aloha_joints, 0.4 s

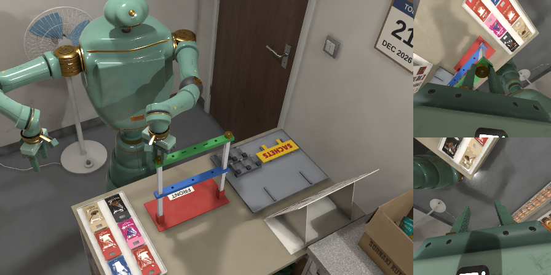R joints 94 76 -83 108 -129 121 -70, 399 -411 352, 1 0 -100, 87 -49 0, 55. L joints 91 -9 -58 44 121 -144 -128, 547 -15 399, 0 0 -100, -79 -61 0, 28. Torso joints 453. Base. Camera 1556 -291 1543, -65 29 -70, 35 94 7
[1.582, -0.150, -1.005, 0.776, 2.108, -2.509, -2.227, 0.25, 1.636, 1.329, -1.440, 1.886, -2.243, 2.105, -1.213, 0.50, 0.453, 0.000, 0.000, 0.000]

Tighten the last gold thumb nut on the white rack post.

[1.578, -0.150, -1.000, 0.779, 2.105, -2.515, -2.258, 0.16, 1.636, 1.329, -1.440, 1.886, -2.243, 2.105, -1.213, 0.50, 0.453, 0.000, 0.000, 0.000]
